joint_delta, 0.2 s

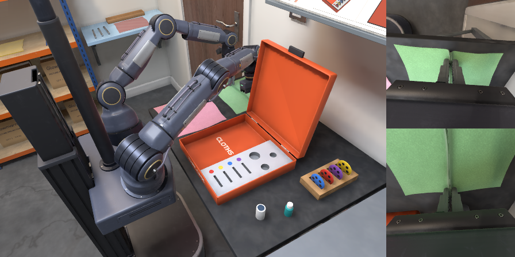R joints -24 77 5 34 -35 87 125, 625 1 16, -1 -24 -97, 100 -3 0, 4. L joints -2 56 -7 57 -9 67 -90, 631 216 15, 0 -10 -99, 100 -3 1, 6. Torso joints 422. Base. Camera 28 -776 725, 26 71 -65, 90 -43 -10

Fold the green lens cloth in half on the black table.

R499497499501500500500502 L500498500501500502500495 B500500500
